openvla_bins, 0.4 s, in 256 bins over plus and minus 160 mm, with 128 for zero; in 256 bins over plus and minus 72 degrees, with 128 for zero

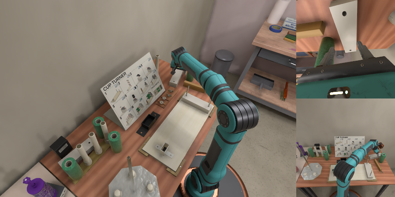R 226 -197 1321, 15 31 94, -93 -26 24, 71. Base. Camera 948, 2 -65 -76

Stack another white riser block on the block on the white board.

127 127 131 129 128 129 164 128 128 128
